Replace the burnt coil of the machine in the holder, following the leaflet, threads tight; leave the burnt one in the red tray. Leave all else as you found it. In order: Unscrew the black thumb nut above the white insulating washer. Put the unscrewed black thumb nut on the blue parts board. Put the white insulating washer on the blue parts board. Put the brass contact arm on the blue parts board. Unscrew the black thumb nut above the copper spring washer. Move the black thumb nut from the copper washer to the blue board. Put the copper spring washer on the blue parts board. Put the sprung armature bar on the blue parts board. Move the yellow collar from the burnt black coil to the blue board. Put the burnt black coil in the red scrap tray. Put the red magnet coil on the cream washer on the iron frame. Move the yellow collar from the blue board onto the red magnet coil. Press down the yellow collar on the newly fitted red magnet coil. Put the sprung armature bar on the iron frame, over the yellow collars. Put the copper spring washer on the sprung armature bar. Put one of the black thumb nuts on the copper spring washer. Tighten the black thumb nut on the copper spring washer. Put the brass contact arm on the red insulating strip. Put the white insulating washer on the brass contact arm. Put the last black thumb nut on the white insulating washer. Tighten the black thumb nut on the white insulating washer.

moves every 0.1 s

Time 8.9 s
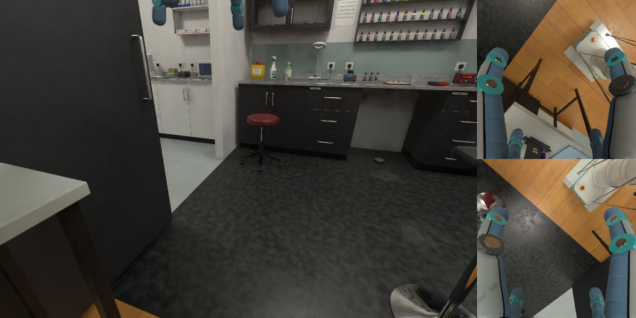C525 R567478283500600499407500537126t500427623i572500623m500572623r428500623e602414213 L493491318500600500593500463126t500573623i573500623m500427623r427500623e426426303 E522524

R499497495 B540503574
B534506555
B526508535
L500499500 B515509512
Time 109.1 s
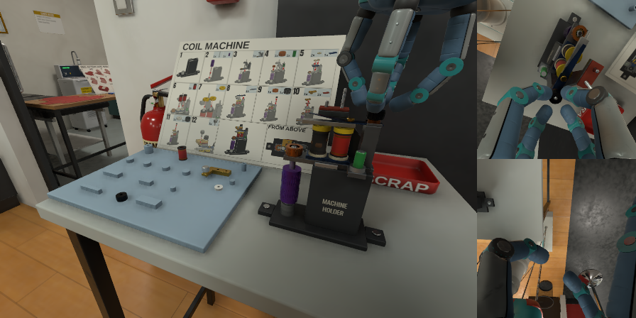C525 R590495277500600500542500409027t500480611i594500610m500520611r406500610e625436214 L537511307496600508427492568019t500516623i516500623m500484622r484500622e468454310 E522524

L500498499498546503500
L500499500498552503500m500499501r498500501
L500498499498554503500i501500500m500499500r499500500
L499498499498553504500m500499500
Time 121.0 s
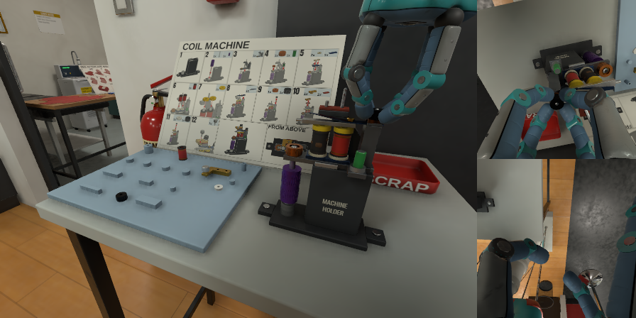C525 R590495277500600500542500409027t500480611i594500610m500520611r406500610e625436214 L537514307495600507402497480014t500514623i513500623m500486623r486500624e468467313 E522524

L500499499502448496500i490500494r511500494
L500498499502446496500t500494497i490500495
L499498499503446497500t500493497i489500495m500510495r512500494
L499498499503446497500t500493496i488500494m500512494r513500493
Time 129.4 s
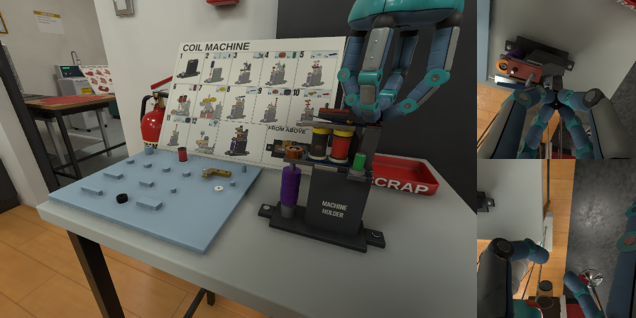C525 R590495277500600500542500409027t500480611i594500610m500520611r406500610e625436214 L537515307500600500570500572010t500511622i512500622m500488622r488500622e466469314 E522524

L499498499500449500500
L499498499500448501500
L500499499500449501500
L500498499500449501500
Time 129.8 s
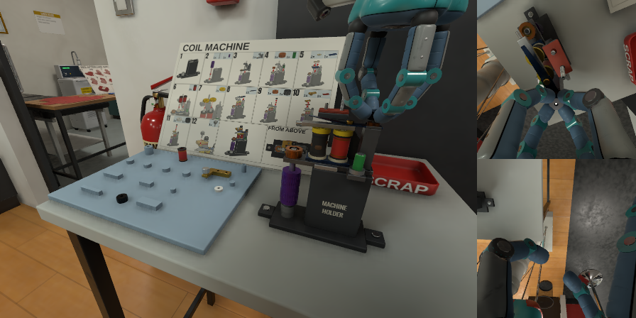C525 R590495277500600500542500409027t500480611i594500610m500520611r406500610e625436214 L537515307500600500500500600010t500511622i512500622m500488622r488500622e466467314 E522524

L499498499500449501500
L499497499500449500500
L499497499500449500500
L499497500500449501500
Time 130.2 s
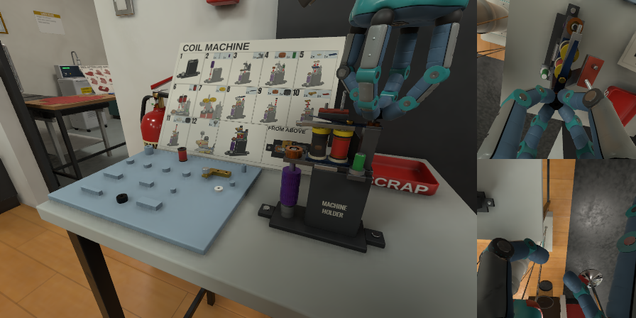C525 R590495277500600500542500409027t500480611i594500610m500520611r406500610e625436214 L536514307500600500437500578010t500511622i512500622m500488622r488500622e465466314 E522524

L500498499500453501500
L500498499500470500500
hold
hold
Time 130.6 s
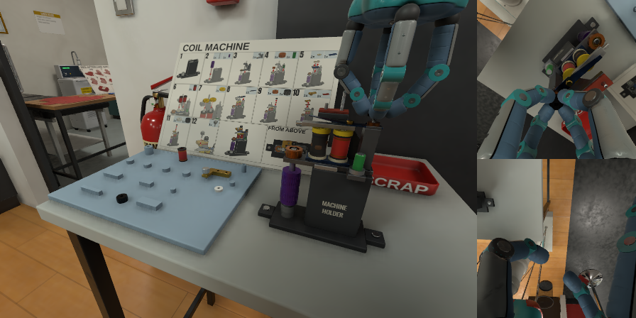C525 R590495277500600500542500409027t500480611i594500610m500520611r406500610e625437214 L536514307500600500409500542010t500511622i512500622m500488622r488500622e465464314 E522524

L500499499500500500500
L500498499
L499493499i489500494r511500495
L498486499
L494480501500503500500
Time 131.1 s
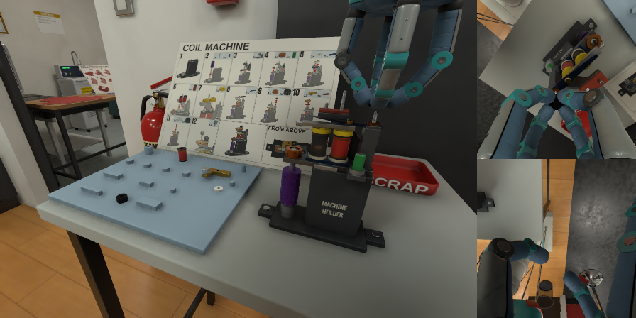C525 R590495277500600500542500409027t500480611i594500610m500520611r406500610e625437214 L536510307500600500409500542010t500511622i511500622m500488622r488500622e465463314 E522524

L487478503500506500500
L474484507500509500500
L463493511500513500500
L454504514500517500500t500493496i490500494m500512493r510500494
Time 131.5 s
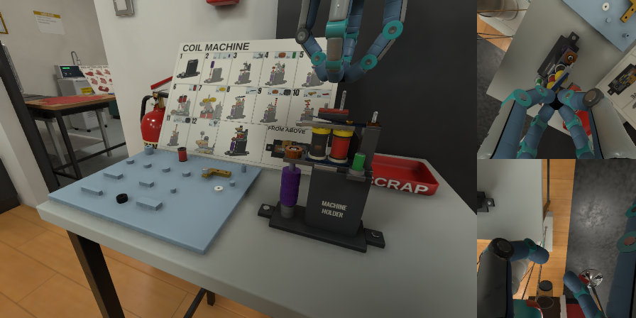C525 R590495277500600500542500409027t500480611i594500610m500520611r406500610e625437214 L523505311500600500418500557010t500511622i511500622m500488622r488500622e455460317 E522524

L449512515500521500500
L449518515500523500500i490500495m500512494
L450523515500525500500m500511494r510500495
L452528514500525500500
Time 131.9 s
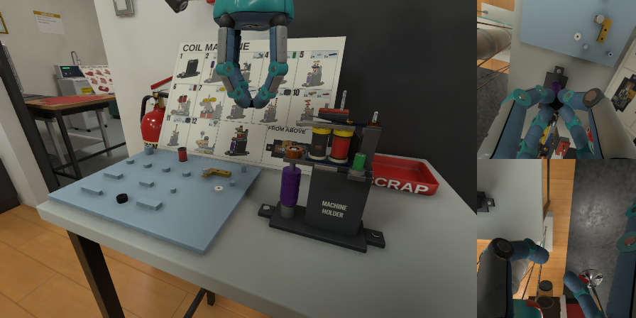C525 R590495277500600500542500409027t500480611i594500610m500520611r406500610e625437214 L501515318500600500443500582010t500511622i512500622m500488622r488500622e433466321 E522524

L454532513500525500500
L458535512500525500500
L462538511500523500500
L469540509500519500500
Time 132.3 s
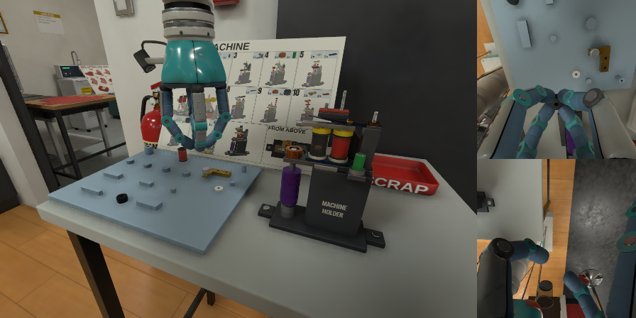C525 R590495277500600500542500409027t500480611i594500610m500520611r406500610e625437214 L483532323500600500475500597010t500511622i512500622m500488622r488500622e414475319 E522524

L476539507500516500500
L485535504500512500500
L492531501501508500500
L497524500
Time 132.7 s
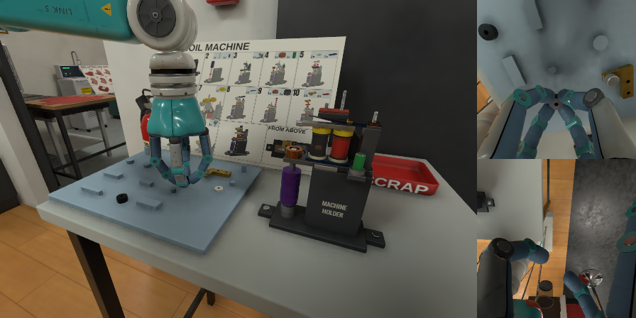C525 R590495277500600500542500409027t500480611i594500610m500520611r406500610e625437214 L477547325500600500491500600010t500511622i512500622m500488622r488500622e407482317 E522524

L499517499500501500500
L500508499
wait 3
Lt500494497i491501496m500510495r509501496
L500499499i492501496m500509495r508501496
